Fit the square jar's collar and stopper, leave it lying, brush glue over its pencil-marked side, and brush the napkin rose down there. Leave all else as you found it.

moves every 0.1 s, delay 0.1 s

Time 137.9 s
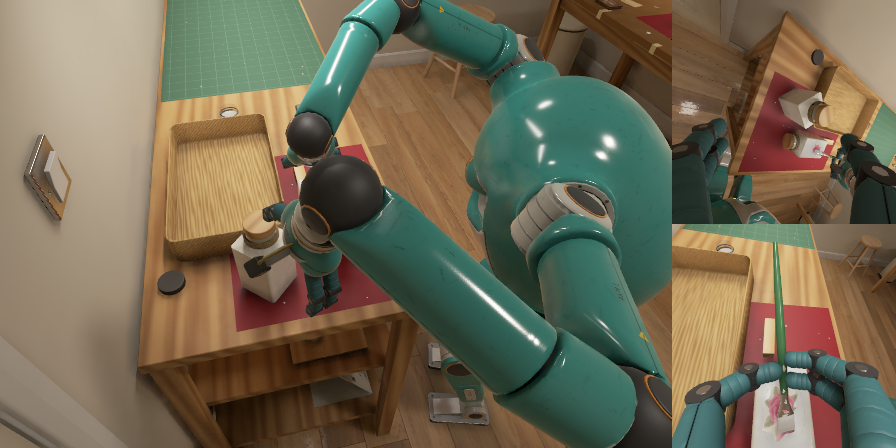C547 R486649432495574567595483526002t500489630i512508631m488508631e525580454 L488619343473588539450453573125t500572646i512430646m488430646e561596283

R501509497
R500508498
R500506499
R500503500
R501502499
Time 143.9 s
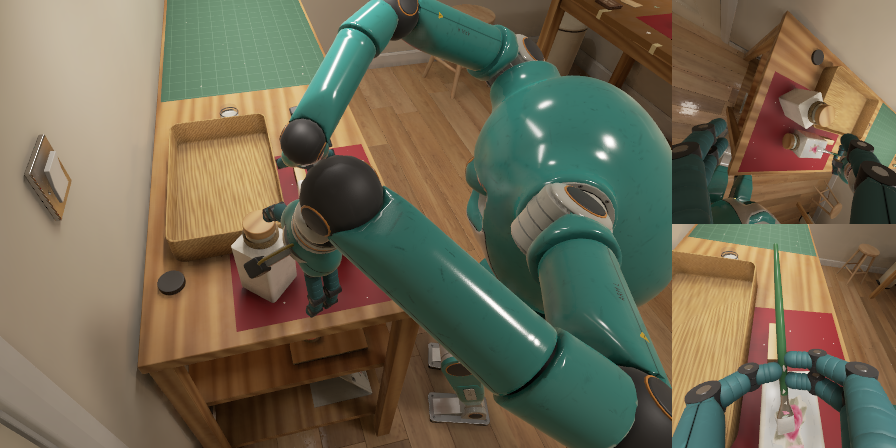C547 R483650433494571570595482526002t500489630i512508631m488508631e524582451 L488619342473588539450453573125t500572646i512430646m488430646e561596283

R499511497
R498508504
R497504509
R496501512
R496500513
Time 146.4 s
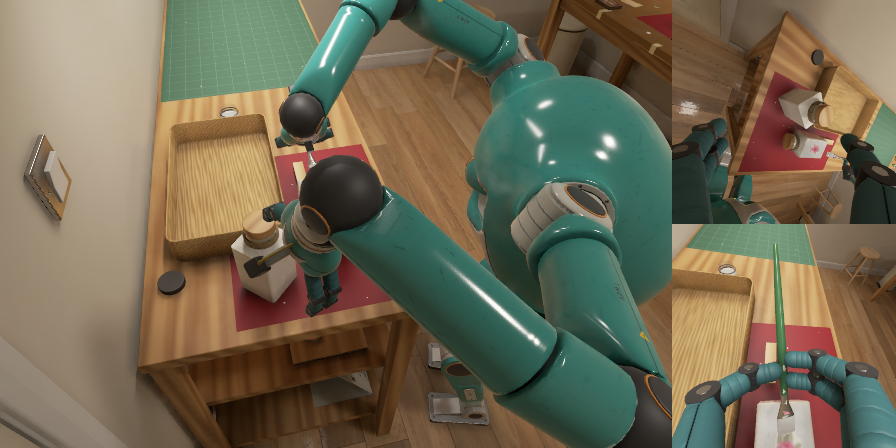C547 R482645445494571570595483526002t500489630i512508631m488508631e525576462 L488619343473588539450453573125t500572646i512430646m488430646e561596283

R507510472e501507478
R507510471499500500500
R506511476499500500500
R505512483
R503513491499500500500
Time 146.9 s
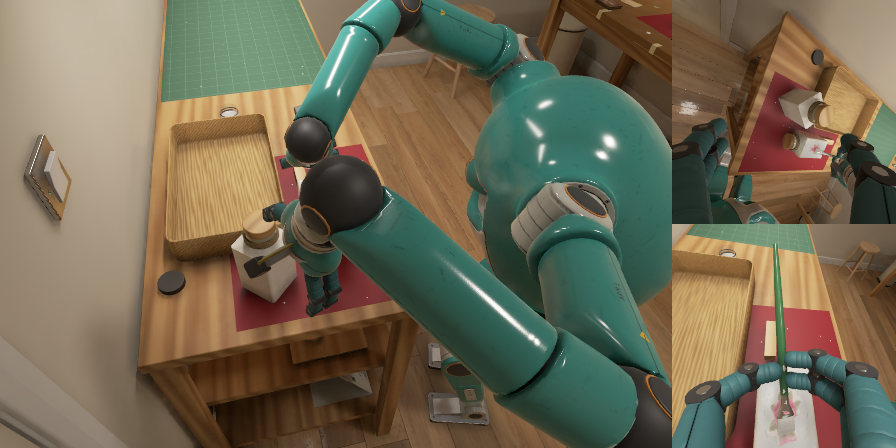C547 R486649432494572569595483526002t500489630i512508631m488508631e525581452 L488619342473588539450453573125t500572646i512430647m488430646e561596283

R501512497
R499507506
R497502514
R497500519
R497500519
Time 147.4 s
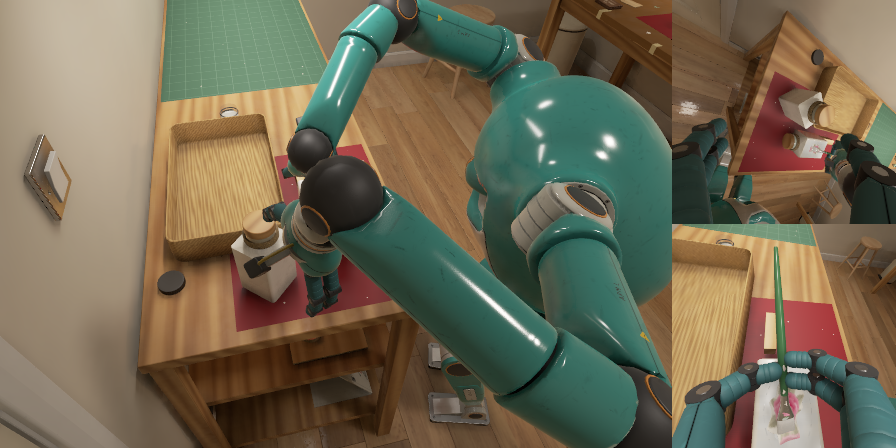C547 R486654432494573568595483526002t500489630i512508631m488508630e524582452 L488619342473588539450453573125t500572646i512430646m488430646e561596283

R497500519
R497501519
R497500518
R497499517
R497491515
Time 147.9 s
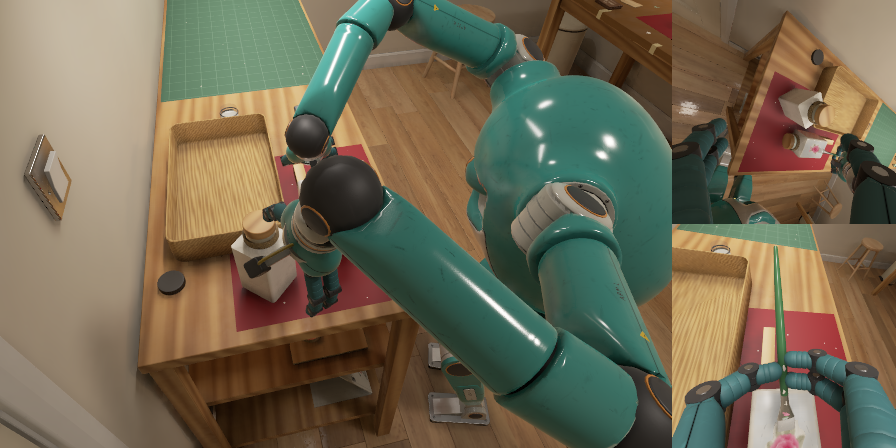C547 R484654442494573568595483526002t500489630i512508631m488508630e523580460 L488619343473588539450453573125t500572646i512430646m488430646e561596283

R498482512
R499478507
R500479504
R500485503
R500492502
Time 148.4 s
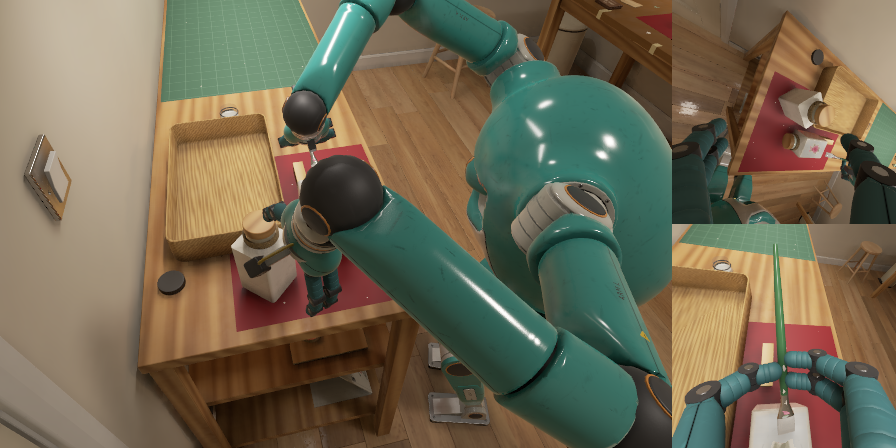C547 R483646448494573568595483526002t500489630i512508631m488508631e525575465 L488619343473588539450453573125t500572646i512430647m488430646e561596283

R500497501
hold
hold
hold
hold
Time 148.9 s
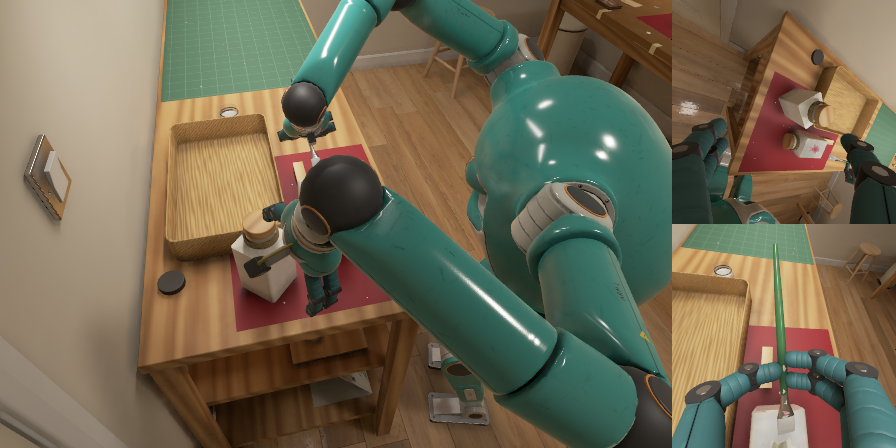C547 R483643449494573568595483526002t500489630i512508631m488508631e526574466 L488619343473588539450453573125t500572646i512430646m488430646e561596283

R498507490
R495514481e496511479
R494519480
R495519484
R497517491
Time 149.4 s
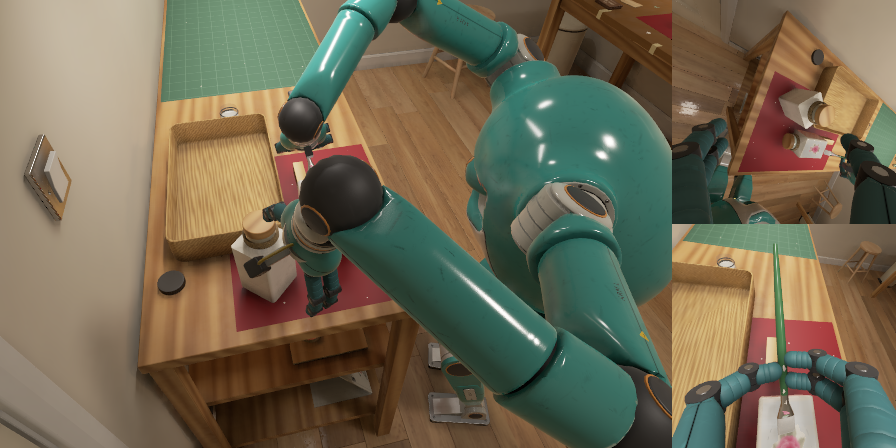C547 R482648443495573568595483526002t500489630i512508631m488508631e524578460 L488619342473588539450453573125t500572646i512430646m488430646e561596283

R499513498499500500500
R499507505
R499503509
R498502510
R498501511
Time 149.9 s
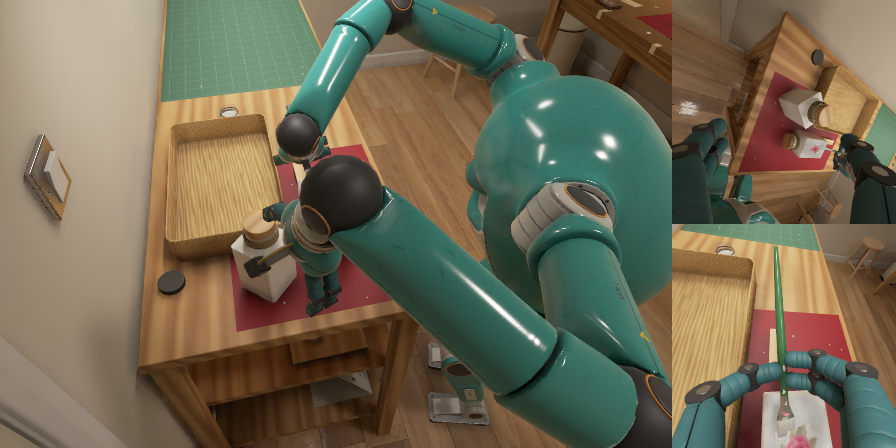C547 R481654442495573568595483526002t500489630i512508631m488508630e522582459 L488619343473588539450453573125t500572646i512430646m488430646e561596283

R498499511
R499496510
R502488508
R505480505
R507478503 L500500500
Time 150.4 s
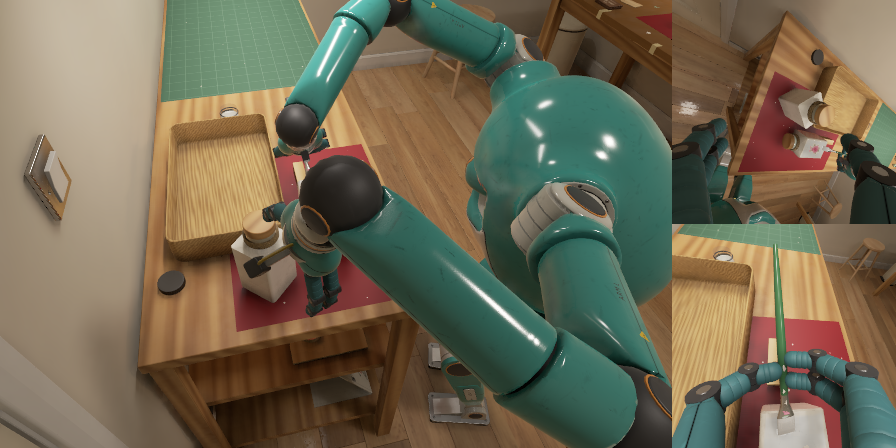C547 R480652447495574568595483526002t500489630i512508631m488508631e523579463 L488619343473588539450453573125t500572646i512430646m488430646e561596283

R507482502
R505488501
R503493501
R501497501
R500498500
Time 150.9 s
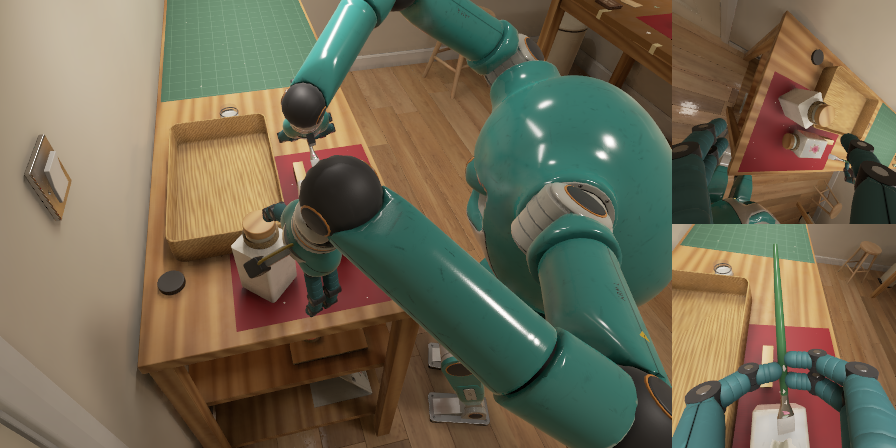C547 R483644448494573568595483526002t500489630i512508631m488508631e526574466 L488619343473588539450453573125t500572646i512430646m488430646e561596283

R500499500
hold
hold
R505499493498506500500
R510498485495512501500
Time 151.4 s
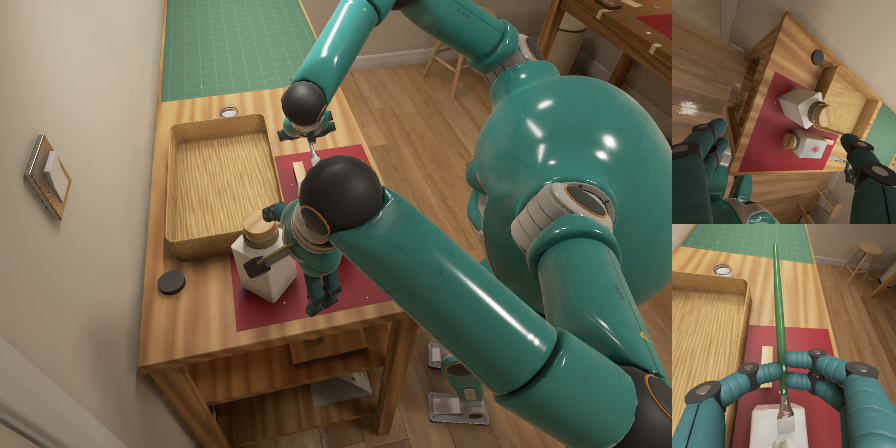C547 R483643449495573568595483526002t500489630i512508631m488508631e526574466 L488619343473588539450453573125t500572646i512430646m488430646e561596283

R514498480494515501500
R515498478493517501500
R515498477493517501500
R514499478493517501500
R514499478492518502500
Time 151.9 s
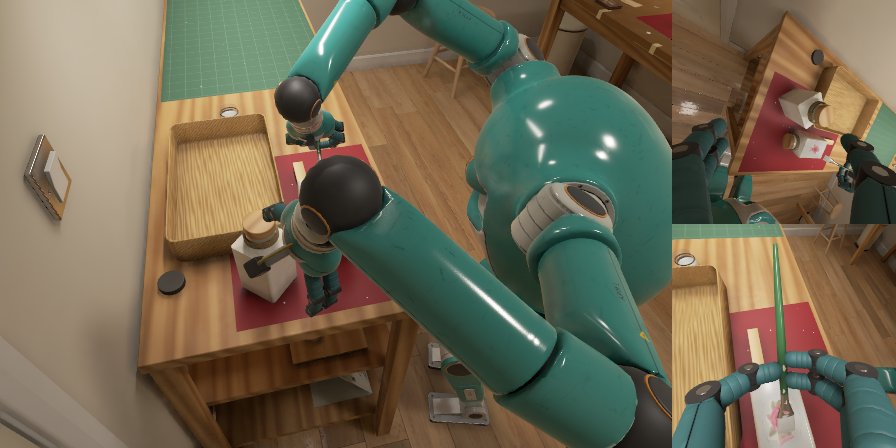C547 R491642438511581558599486501002t500489630i512508631m488508631e526575463 L488619343473588539450453573125t500572646i512430646m488430646e561596283

R514500477492518503500e503496496
R513500477493518503500
R513501477494517503500
R512502477494517504500
R511503477493517505500
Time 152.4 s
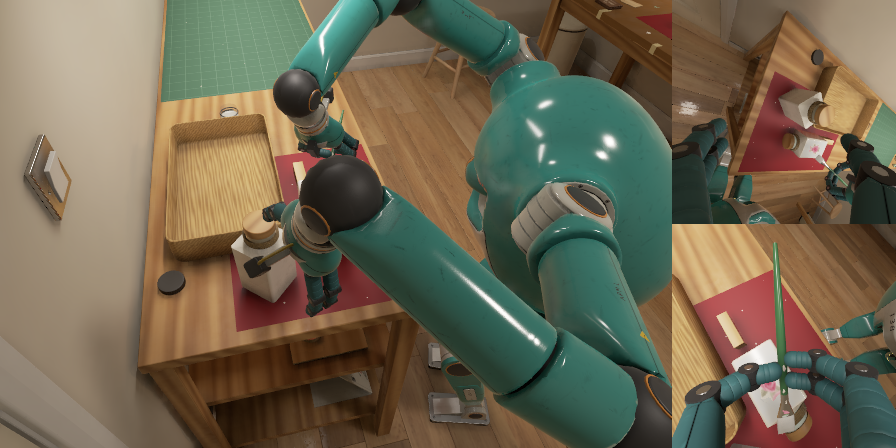C547 R498643426523588541595489471002t500489630i512508631m488508631e527574461 L488619343473588539450453573125t500572646i512430646m488430646e561596283

R511503476494518505500
R510503476494518505500
R509504476494517505500
R509505477495517506500e501498501
R509506476496517506500e499501501
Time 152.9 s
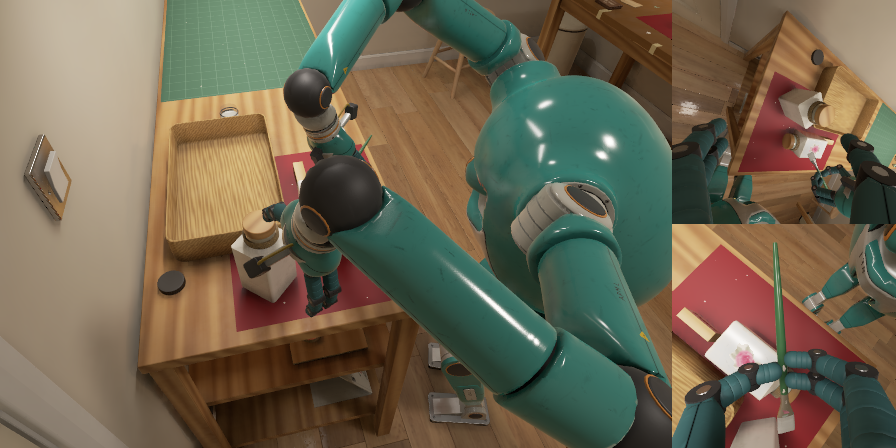C547 R504644412525594523581492443002t500489630i512508631m488508631e528572460 L488619343473588539450453573125t500572646i512430647m488430646e561596283

R508506476496518506500
R507507476496518507500e500501499
R507507475496517508500e500501497
R506508475497517507500e501501494
R506507475498517507500e501501491
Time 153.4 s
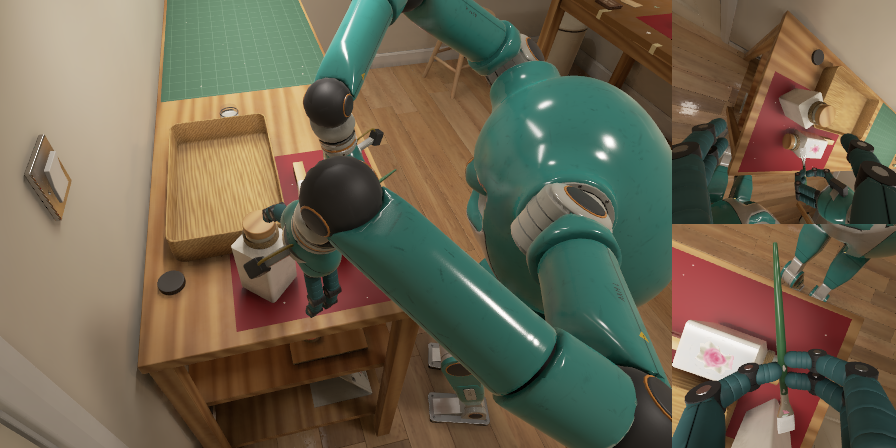C547 R509648399519598509559496420002t500489630i512508631m488508631e528572459 L488619343473588539450453573125t500572646i512430646m488430646e561596283

R505509475498518508500e502501488
R504511474498518508500
R504513474499517508500
R504516475500516508500
R503524481500513506500
